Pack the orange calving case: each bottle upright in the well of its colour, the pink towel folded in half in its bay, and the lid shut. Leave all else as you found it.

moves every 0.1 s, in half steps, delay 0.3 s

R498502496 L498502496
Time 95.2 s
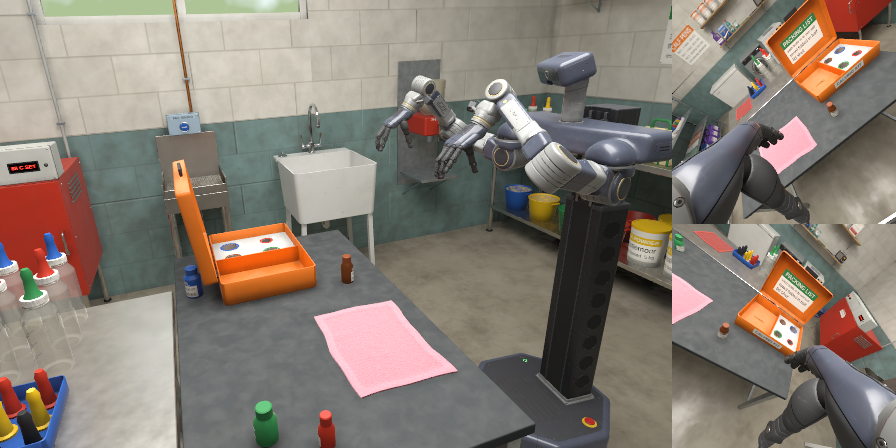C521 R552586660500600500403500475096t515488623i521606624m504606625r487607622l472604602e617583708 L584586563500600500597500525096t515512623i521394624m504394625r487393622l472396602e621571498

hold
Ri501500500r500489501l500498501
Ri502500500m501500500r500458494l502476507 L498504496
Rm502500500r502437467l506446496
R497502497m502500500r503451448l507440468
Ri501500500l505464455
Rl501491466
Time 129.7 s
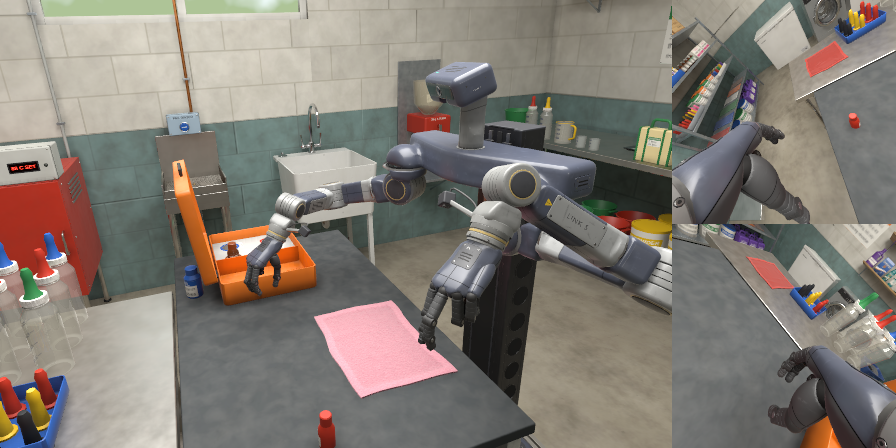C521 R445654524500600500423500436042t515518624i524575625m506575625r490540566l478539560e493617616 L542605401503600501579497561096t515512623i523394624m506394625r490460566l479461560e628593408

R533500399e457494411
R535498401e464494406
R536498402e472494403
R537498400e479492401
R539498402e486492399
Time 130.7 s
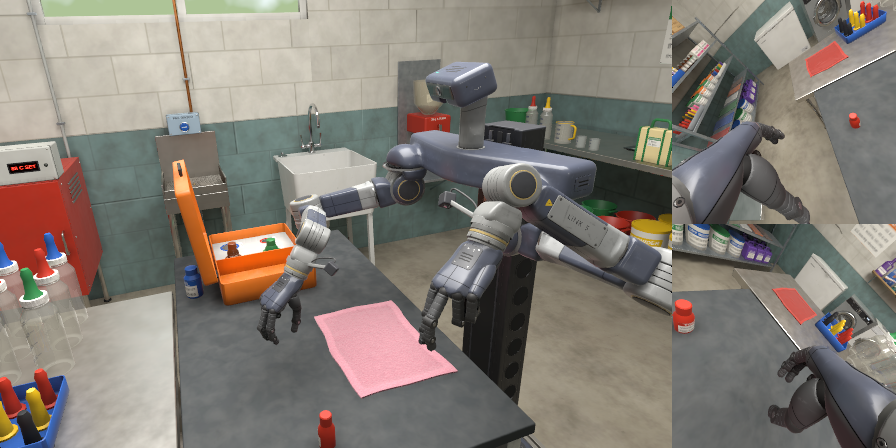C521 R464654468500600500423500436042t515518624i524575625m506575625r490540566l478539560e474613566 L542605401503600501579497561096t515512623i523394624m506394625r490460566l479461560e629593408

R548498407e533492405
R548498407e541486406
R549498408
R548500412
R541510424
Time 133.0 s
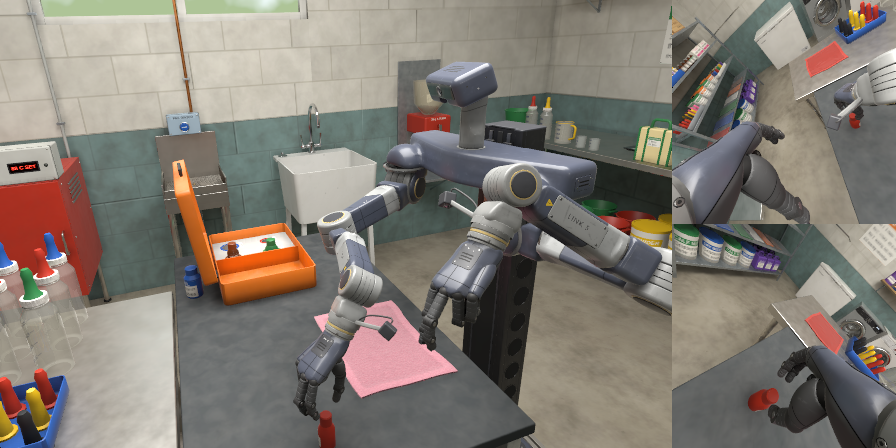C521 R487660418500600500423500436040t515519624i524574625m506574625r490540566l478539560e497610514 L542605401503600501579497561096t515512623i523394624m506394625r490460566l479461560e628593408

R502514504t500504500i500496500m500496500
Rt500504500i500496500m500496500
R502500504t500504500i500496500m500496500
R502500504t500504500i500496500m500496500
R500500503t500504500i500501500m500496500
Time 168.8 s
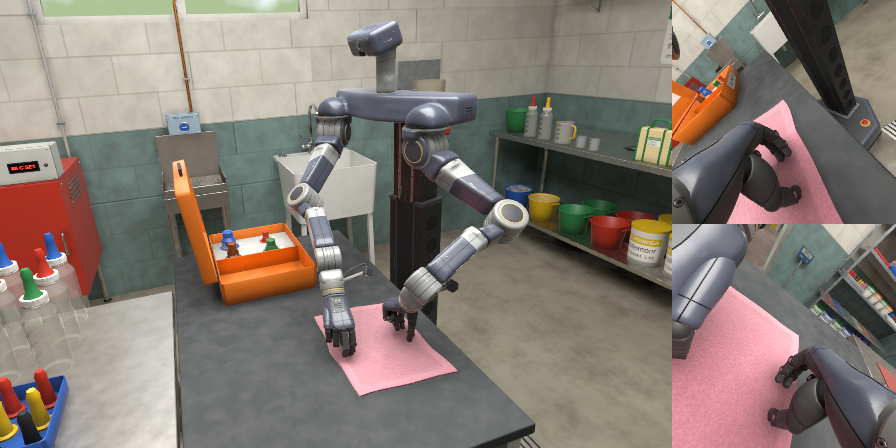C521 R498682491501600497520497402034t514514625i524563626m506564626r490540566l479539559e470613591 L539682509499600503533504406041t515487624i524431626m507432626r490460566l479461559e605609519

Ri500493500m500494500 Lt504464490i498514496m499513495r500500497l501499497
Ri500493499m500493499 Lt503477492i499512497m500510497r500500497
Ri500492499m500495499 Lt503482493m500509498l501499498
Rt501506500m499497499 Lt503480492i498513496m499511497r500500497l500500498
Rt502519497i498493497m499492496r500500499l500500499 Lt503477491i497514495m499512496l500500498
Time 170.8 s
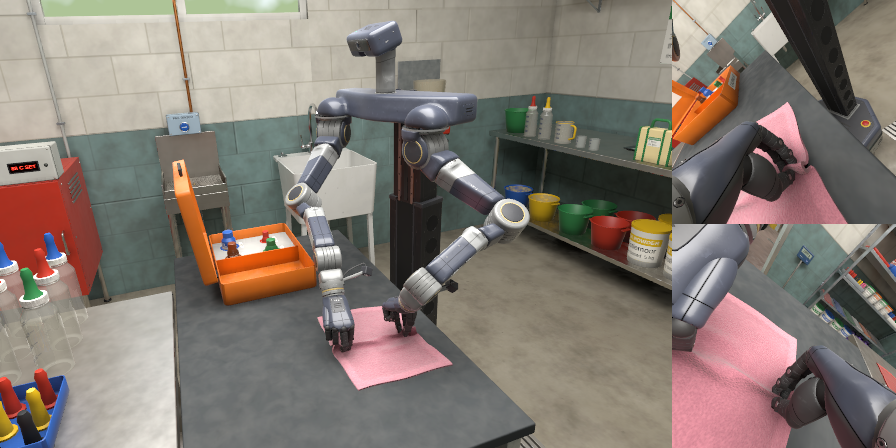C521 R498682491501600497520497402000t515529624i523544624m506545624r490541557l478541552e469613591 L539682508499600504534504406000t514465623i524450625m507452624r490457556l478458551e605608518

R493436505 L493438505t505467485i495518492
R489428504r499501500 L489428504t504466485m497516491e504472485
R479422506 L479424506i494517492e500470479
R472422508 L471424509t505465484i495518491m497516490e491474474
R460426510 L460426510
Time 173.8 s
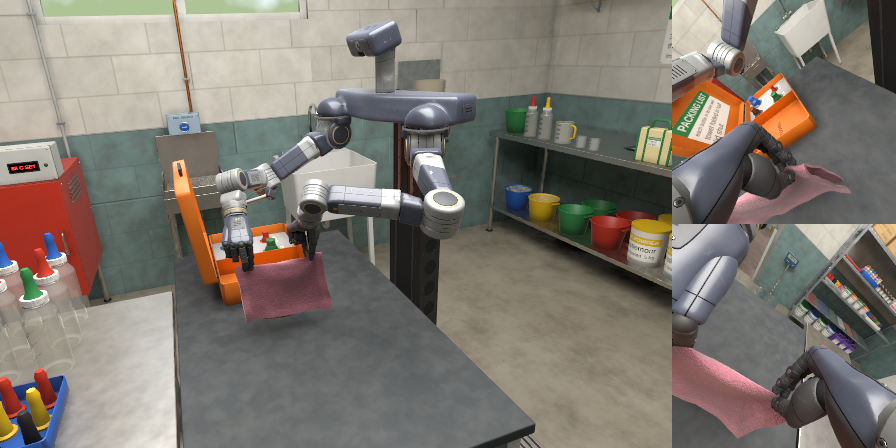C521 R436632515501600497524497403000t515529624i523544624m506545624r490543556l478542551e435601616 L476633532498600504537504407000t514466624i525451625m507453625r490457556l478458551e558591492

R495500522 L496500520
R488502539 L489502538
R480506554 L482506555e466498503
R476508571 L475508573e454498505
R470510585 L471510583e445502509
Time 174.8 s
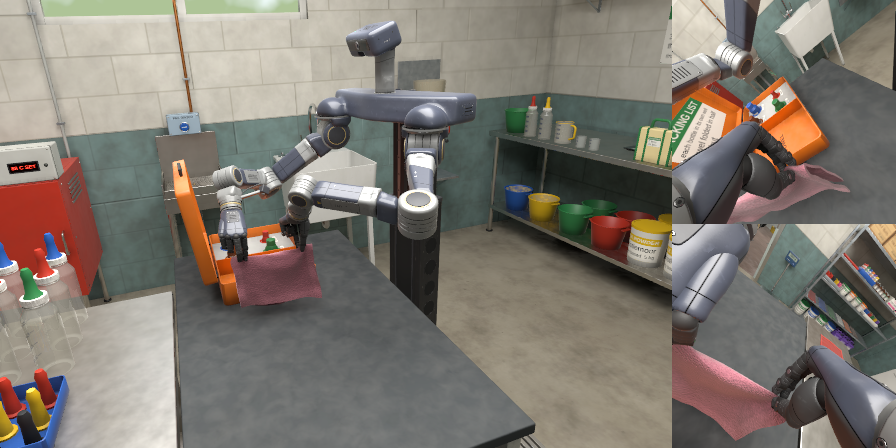C521 R426636538500600496524496403000t515529624i523544624m506545624r490543556l478542551e433608635 L467636556499600504537504407000t514466624i525451625m507453625r490457556l478458551e544592494

R472522579504500501500 L474522580503500503500
R476528574506500505500 L476528574507500504500
R477534570508502506500 L479534568509500505500e463526534
R480538564508502506500 L481538563509500505500
R483540557508502506500 L482542558509500505500
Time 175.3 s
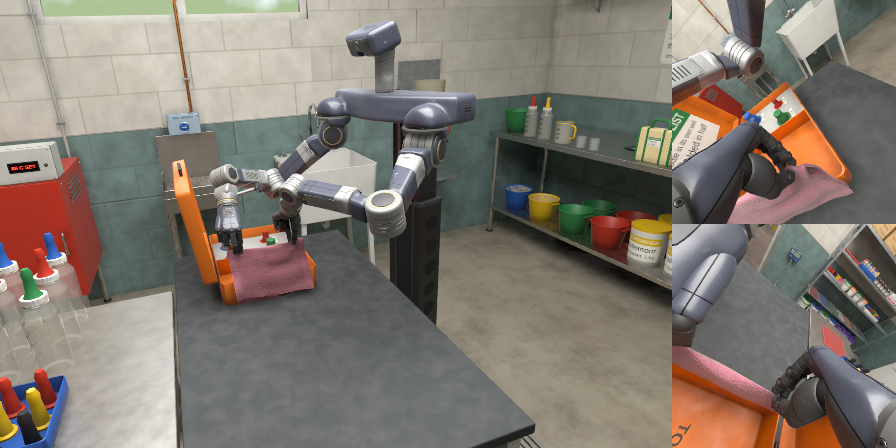C521 R418641561500600498523498403000t515529624i523544624m506545624r490543556l478542551e437615652 L458641579498600505537505407000t514466624i525451625m507453625r490457556l478458551e527594501

R484542550509502508500 L483546551512500505500
R485544545511502509500e516508524 L485546545513500506500
R489546541511502509500e516506521 L488546539513498506500
R490546536511504509500 L490548536512498505500
R490544533509502508500 L490546536510500506500
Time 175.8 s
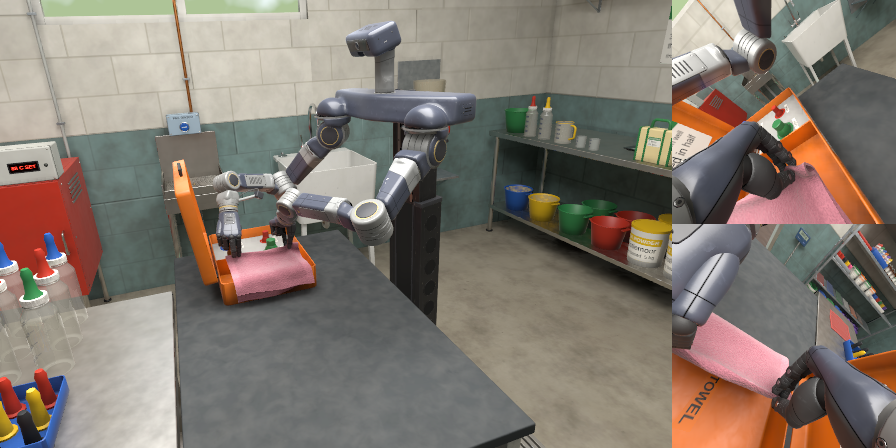C521 R412652578493600505521507403000t515529624i523544624m506545624r490543556l478542551e444620663 L452652596495599514536515408000t514466624i525451625m507453625r490457556l478458551e519602511

R490542533508502506500 L489544535509500505500
R491540532508502506500 L490542533509500505500e497528531
R493538530506502505500 L491538532507500504500
R494532526506500505500t503529489i497492495m498491493r500499501l500500501 L494534526506500502500t504470487i495513494m498512492r500500501l500500501
R495526522505500504500t501515496i500505500m500505498r500500503l501498503 L496526520506500502500t502486495i498499498m499497497r500501504l500500503
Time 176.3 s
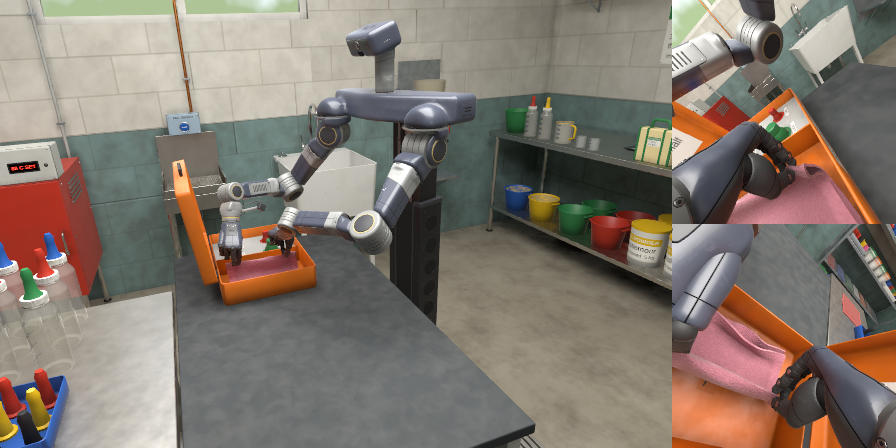C521 R408665588486598514518516403000t515529624i523544624m506545624r490543556l478542551e449623668 L448665607491597524536526410000t514466624i525451625m507453625r490457556l478458551e519613520

R498516514t500501500i502518502m500515501r500498508l501498504 L498516514t501502500i500487501m500484501r500502508l501502504
R501506508502500501500t499496501i501517502m500516501r500499504l501498507 L499508507t501508500i499484500m500484500r500501505l501503506
Rt499492501i500517500m499517501r500499503 L500500503502500501500t501511501i499485499m500485500
Rt500495501i499507500m499509500r500500502 Lt500507501i499493500m500493500r500500502l500501504
Rm500503500 Lt500502500i500499500m500498500l500500502
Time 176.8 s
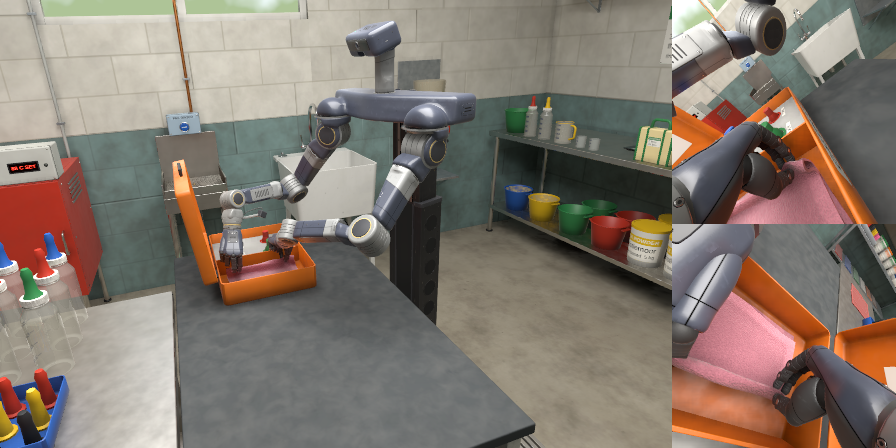C521 R406673594483597518517520404008t516533623i524556625m507556624r490542562l479540555e453625670 L446673613489595528535530412008t515465623i524442626m506442625r490459562l479460555e518619527

Rr500500502l500500501 Lt500499500m500501500r500500502
Lr500500502
Rt500501500r500499501
Rr500499501 Lr500501501
hold
hold
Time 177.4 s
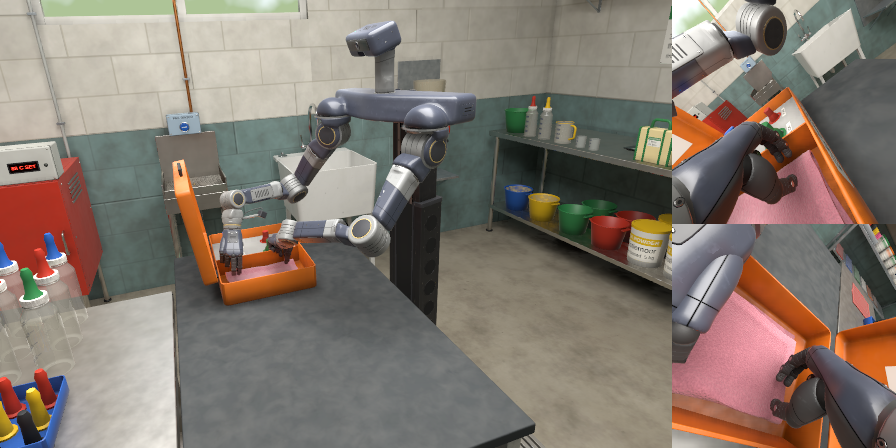C521 R406673594483597518517521404025t515527624i524567625m507567625r490541565l479539560e453625670 L446673613489595529535531412025t515473624i524434625m506433625r490459566l478461560e518619528

hold
L504498498
R505498497 L505498497
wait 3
R503486500 L503488500
R504472498 L504476498
R505452497 L505458494
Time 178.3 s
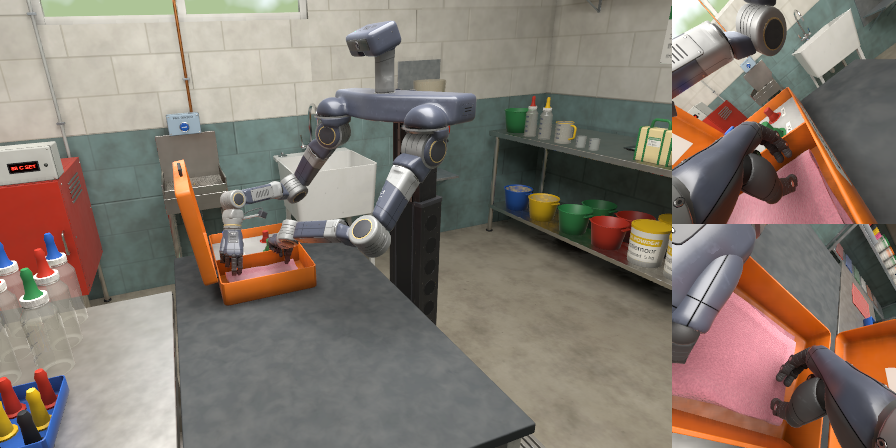C521 R406673594483597518517521404024t515528624i524567625m507567625r490540566l479539560e453625670 L446672613489595529535531412024t515473624i524434625m506433625r490460566l478461559e518619527

R507434501e478478507 L505442491e492472475
R504424508500502500500e477474512 L502432491502496501500e491466471
R499424523497506500500e483476517 L499426492504492498500t500502500i500499500m500499500
R493430542494508498500 L492420488508486496500
R487438562493512496500 L483416486511478496500t500501500
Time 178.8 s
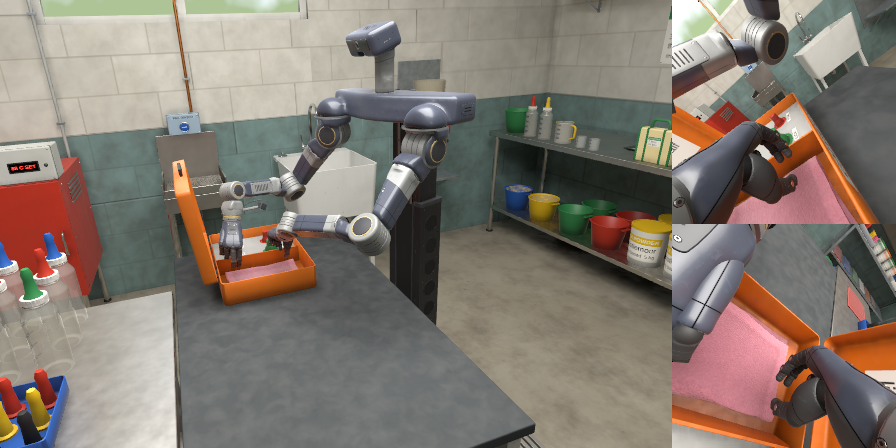C521 R407663594483597518517521404024t515528624i524567625m507567625r490540566l479539560e450623671 L447664612488595529535531412024t515473624i524434625m506433625r490460566l478461559e518615523

R481446578493514496500 L477414483514474496500
R476454587493514496500 L474412481517470496500e499470476
R470464590491514495500 L474410481518468494500e498464475
R466470592490516497500 L474412481518470494500e497466479
R464474592490516497500 L473412482518470494500
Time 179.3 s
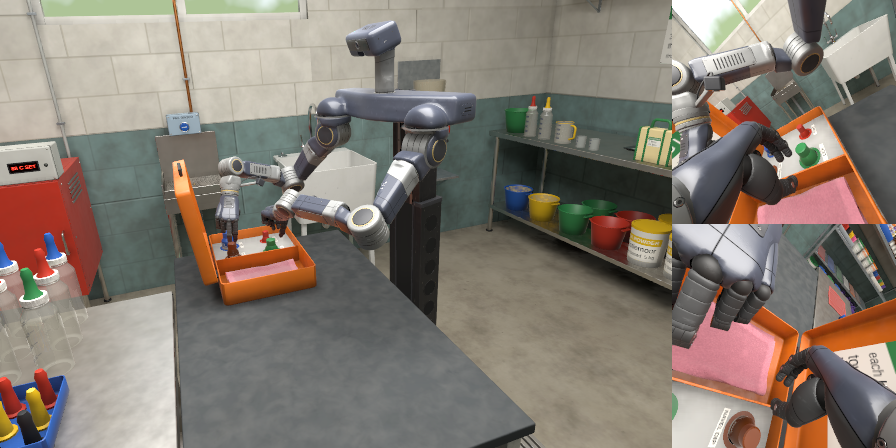C521 R404645607486598514509515402024t515528624i524567625m507567625r490540566l479539560e451619679 L443642608486593534550537421027t515474624i524433625m506432625r490460566l478461559e517608516

R464476592491516495500 L472414481516468493500
R465476594493516496500e507480529 L466418484516468493500
R464476595491516498500e504476529 L456424487518468494500
R464476595491516498500e499474526 L445430487518468494500
R465476594491514495500 L439436488518468494500
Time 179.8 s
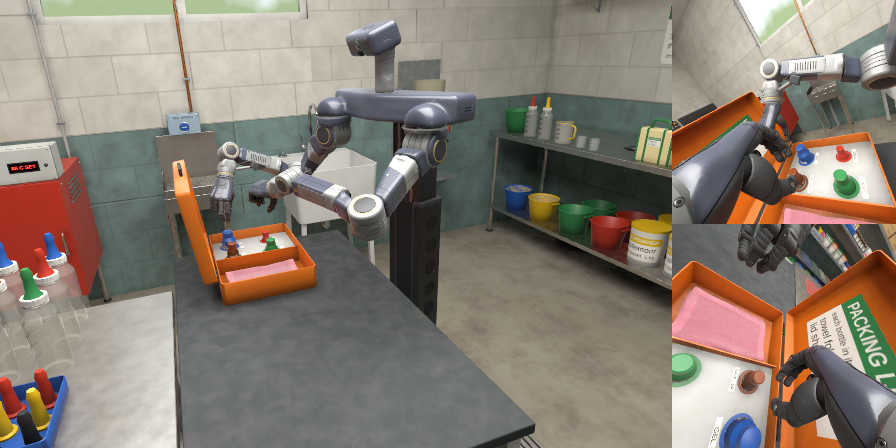C521 R394637632492599506495506400024t515528624i524567625m507567625r490540566l479539560e457616688 L434618603479587544572544446027t515474624i524433625m506432625r490460566l478461559e516598511

R465476594491514495500 L434440488517468496500
R465476591491516498500 L431440489517470496500
R467476588491516498500 L434440488517470496500e463474531
R471478580493514496500 L435440490517468496500e463472534
R479482558496510499500 L434440488517468496500e461470540
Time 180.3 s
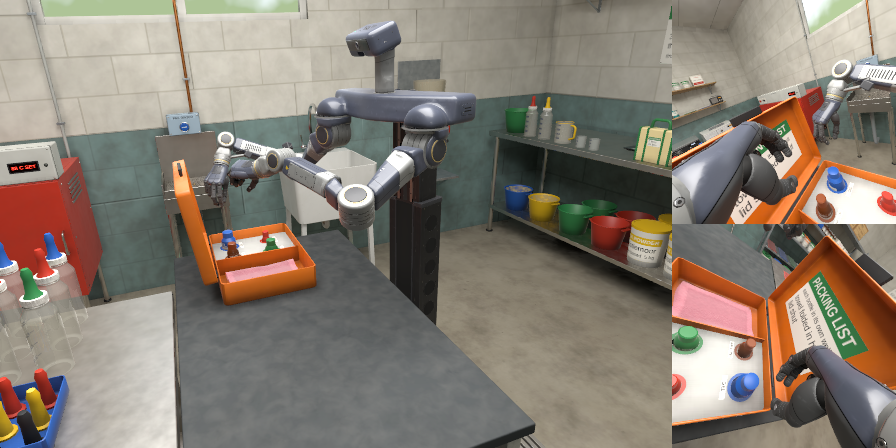C521 R383631658496600498480497402024t515528624i524567625m507567625r490540566l479539560e457609695 L418599600469581550586546478027t515474624i524433625m506432625r490460566l478461559e509593515

R487488536497506500500 L434440488518468494500e460464544
R496494517 L434440488517468496500
L435446490514472496500
L435464490511478496500
L435480487508484499500
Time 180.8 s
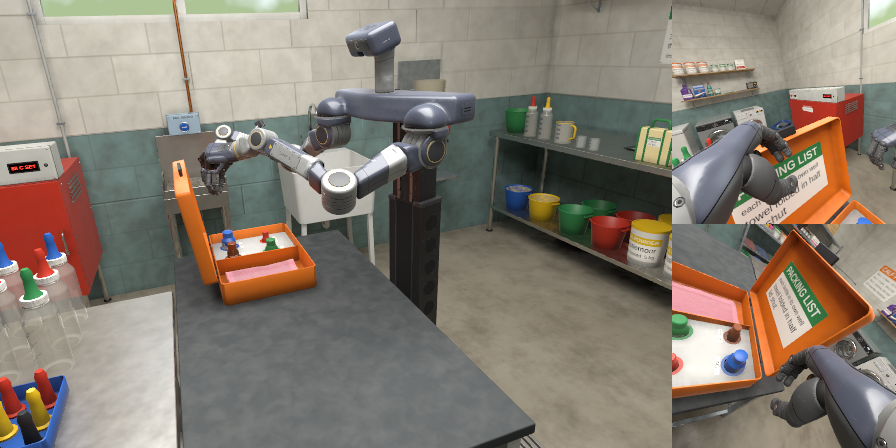C521 R376626677497600491469491405024t515528624i524567625m507567625r490540566l479539560e453601698 L398582597459575552590542511027t515474624i524433625m506432625r490460566l478461559e498584524

L439498485504492501500
L446508486
L461510488499498502500
L478506492
L493502496
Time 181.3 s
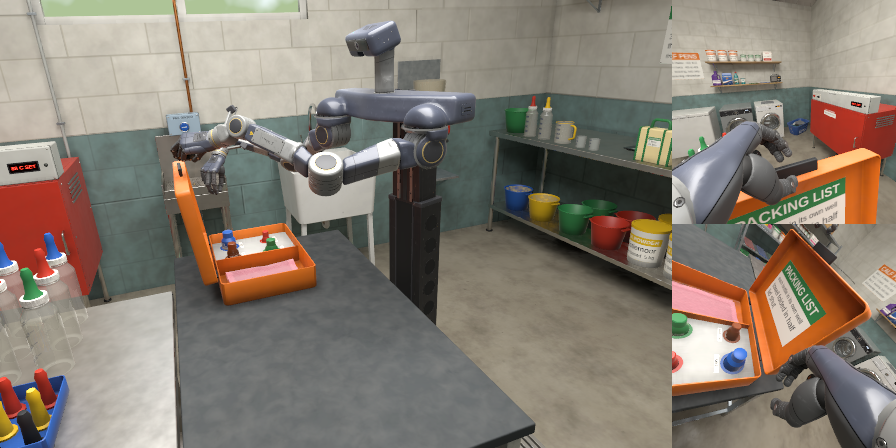C521 R375626677497600492469491405024t515528624i524567625m507567625r490540566l479539560e453601698 L378574594452571551587537531027t515474624i524433625m506432625r490460566l478461559e490577538

hold
L504498498
hold
hold
hold
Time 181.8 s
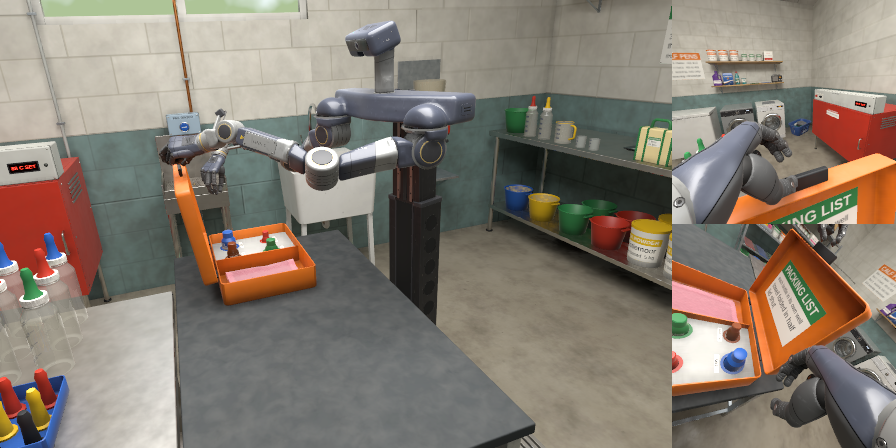C521 R376626677497600492469491405024t515528624i524567625m507567625r490540566l479539560e453601698 L372576592451571550587538531027t515474624i524433625m506432625r490460566l478461559e488575543

L506506500t500498500i500501500
L507514501t500493498i499503499m500503499r500500498l501500499
L508520499t500495500i500505500m500504500r500499500l501500500
L511524499e505512491
L516518500t500504501i500500501m500500501r500500501l500500501e505510488
L520510504499500502500t500497499i500501499m500502499r500500499l500500499e508514488
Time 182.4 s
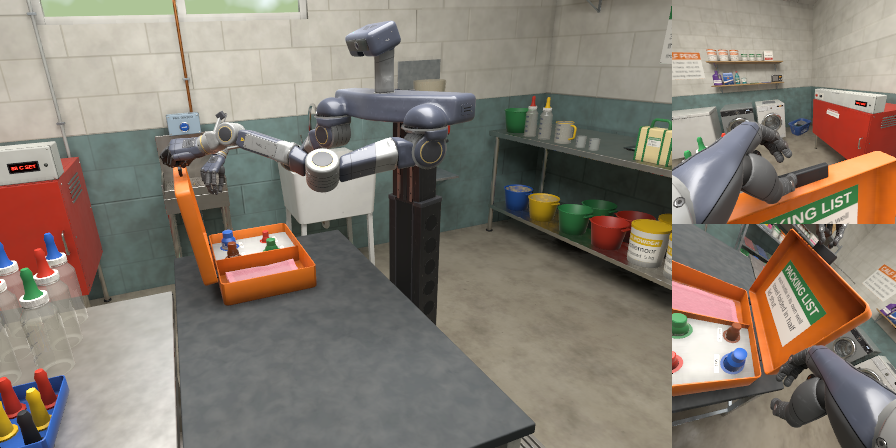C521 R375626677497600492469491405024t515528624i524567625m507567625r490540566l479539560e453601698 L372578592451571550587538532021t515470623i523435625m506434624r490460565l479461559e489576543

L533502510497500503500t501490497i499504498m500505498r500500497l500500498e510518482
L550498516496500507500t500498500i500501500m500502500r500501500l500500501e512522473
L570498523494500510500t500501500i500502500r500500501l500500501e519530466
L583500529494498510500t500498499i499504499m500502499r500500499l500499499e522536468
L592508534492498512500t500495498i499506498m500504498r500500497l501500497e522544477
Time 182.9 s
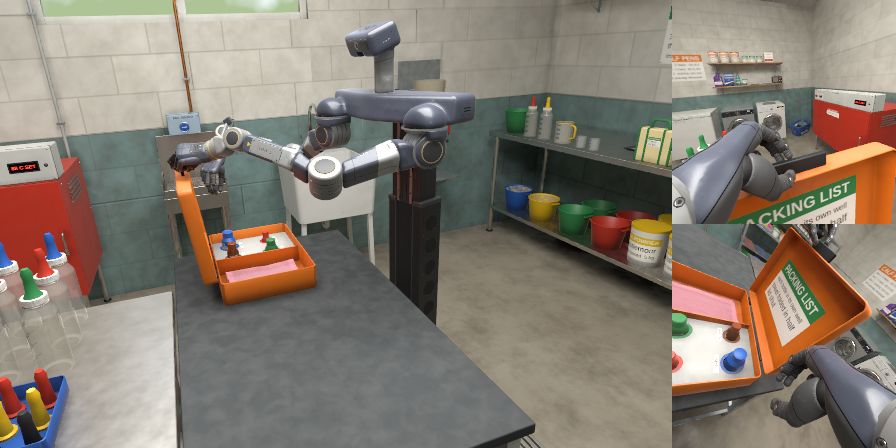C521 R375626677497600492469491405024t515528624i524567625m507567625r490540566l479539560e453601698 L377581593449570549586540531012t516464623i524437625m506438624r490460564l479461558e491580538

R503498500 L596516535490498512500t500493498i499507498m500505498r500500497l501500497e524548481
L599522535490498512500i499506499r500500497l501500498e524550487
L598530533490498512500t501496499m500503499r500500497l500500498e525550492
L593538532491498511500t501495499i499506499m500504499r500500497l500500498
L592542531492498512500r500500497l500500498
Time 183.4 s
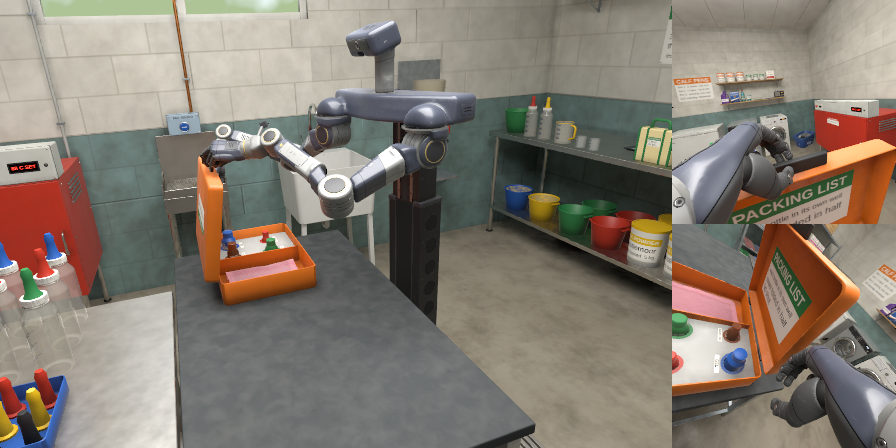C521 R376626677497600492469491405024t515528624i524567625m507567625r490540566l479539560e453601698 L400582602440567543580553529007t516461621i524438624m506439624r490460562l479461556e497591530

L591548532491498513500t499497500m500502500l500499498e531558510
L586554531490496512500t499500500i499504499m500501500r500499498l500499498e531556513
L583560529490496512500t498502500i499503499m499500500e535556514
L580564529491498513500t498503501i500501500m500499501r499498500l500499499e540556515
L575568527490498515500l500500501e544554513
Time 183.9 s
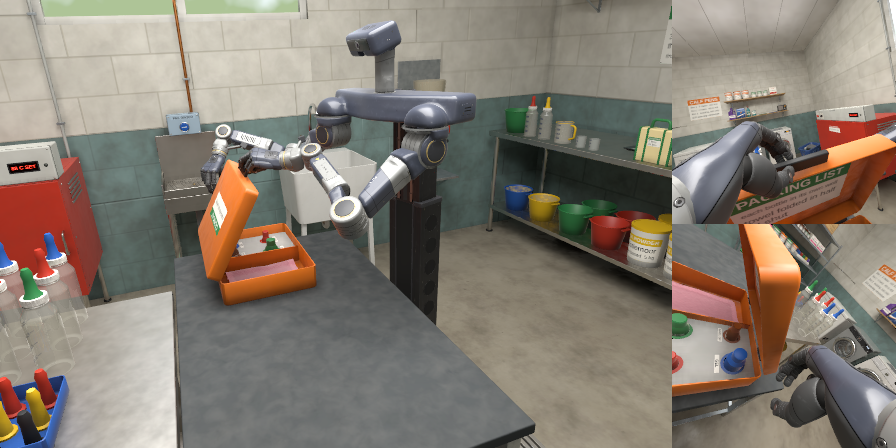C521 R376626677497600492469491405024t515528624i524567625m507567625r490540566l479539560e453601698 L425591611430561537571565526007t516461622i524439625m507440624r490460558l479460553e505606530

L573574525490496515500t499502501r500500502l500500502e545550515
L570578526491496513500t500501501r500501503l501501503e545544515
L564580523491498513500t500504501i500497500m500499500r500502505l501502504e541538514
L558584521491498513500r500502504e535530511
L554588520493496515500t501503500m500499500r500501503l500501503e527524515
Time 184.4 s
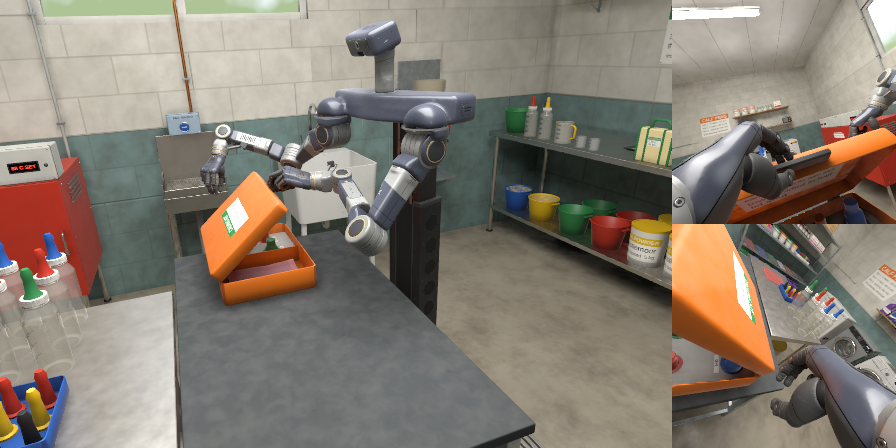C521 R375626677497600492469491405024t515528624i524567625m507567625r490540566l479539560e453601698 L445610618421554529561576523011t515466624i524440625m507439625r490459559l478460554e517621533

L547588516493496515500r500500502e520520517
L540588515492498512500e516518521
L532584512494498510500t501498500r500499501l500499501e515516523
L526578509495498509500t501497500m500499501r500499501e513516524
L520568507t502496500m500498501
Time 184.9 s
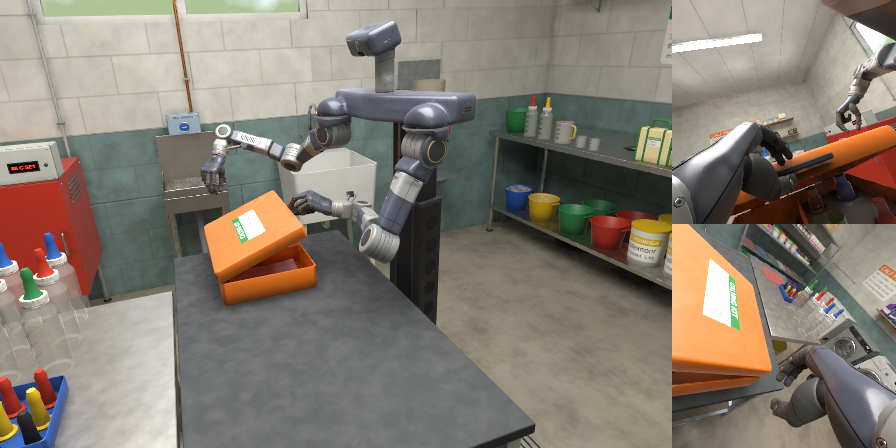C521 R375626677497600492469491405024t515528624i524567625m507567625r490540566l479539560e453601698 L459633623414545524549585518019t514472625i524437625m507439625r490461565l479462558e526630537

L517560504499500502500t502495499r500500501
L512550502t502495499
L507540501t502495499m499499500
L506532500
L503528500t501497499
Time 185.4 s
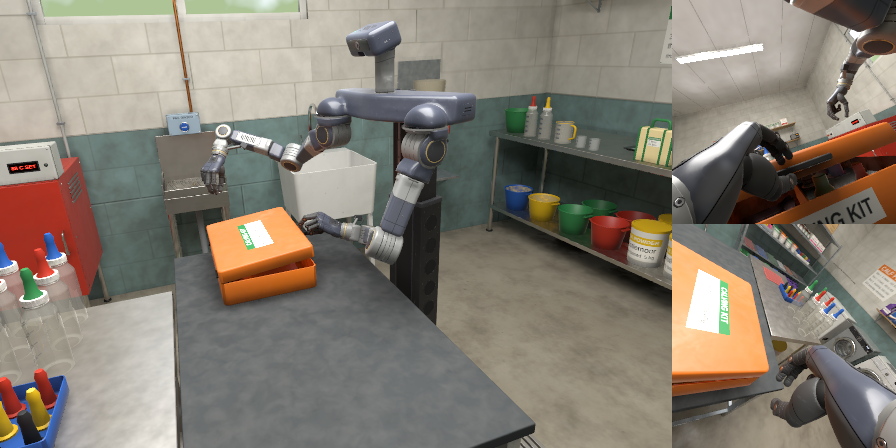C521 R375626677497600492469491405024t515528624i524567625m507567625r490540566l479539560e453601698 L465652625411540521544589516018t515471625i524437625m507438625r490460566l478461559e529634543

L503528500t499501500
L501528498
L498526499i500501500m500505499
L496522499t499501500m500508499
L494512498i499505499m499511498
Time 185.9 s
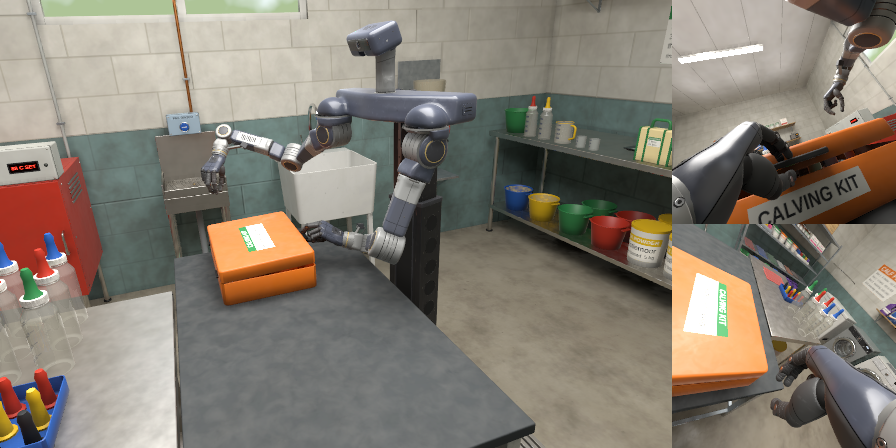C521 R376626677497600492469491405024t515528624i524567625m507567625r490540566l479539560e453601698 L467660626411539522543589516019t516467624i524436625m506431626r490460566l478461559e531635546

L493504499i499506499m499513498
L493498499i499507499m499514497
L494498498m499513497
L496502499m499512496
Lm499511496
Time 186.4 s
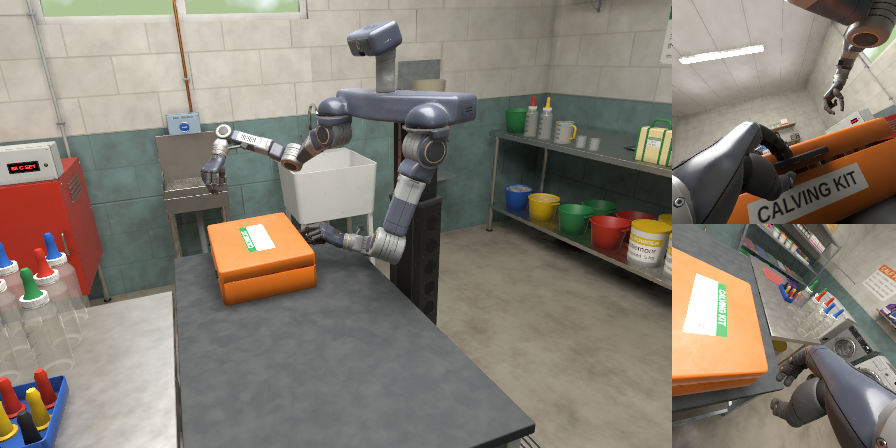C521 R376626677497600492469491405024t515528624i524567625m507567625r490540566l479539560e453601698 L467660626410539521542589516019t515468624i524437626m507433627r490460566l478461559e532636547

hold
Lm499511496
Lt500505500i500496500m499507497
L498506499t500506500i500493500m499505497
Li500493500m500504497
L498504499m500504497
Lm500504498
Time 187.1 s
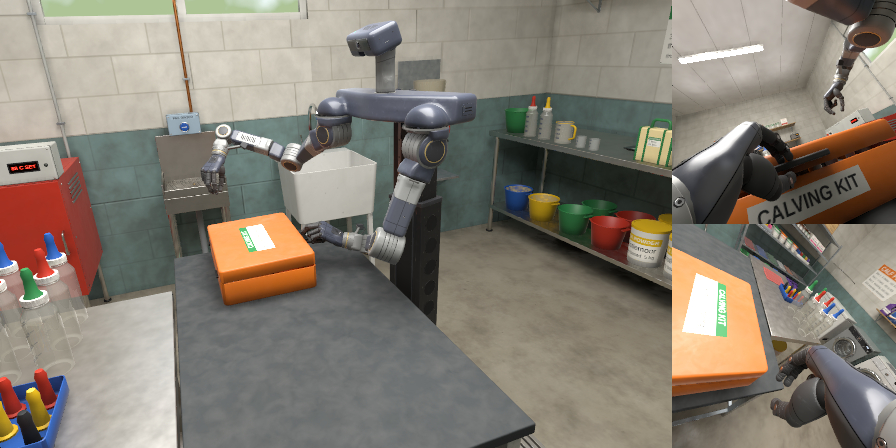C521 R376626677497600492469491405024t515528624i524567625m507567625r490540566l479539560e453601698 L466660626411539521543589516017t515470624i524439625m506436626r490460566l478461559e532636547

L501500498m499503498
L504496498m499503499
L514490496m499502499
L526482494m500501500
L540472490m501498501
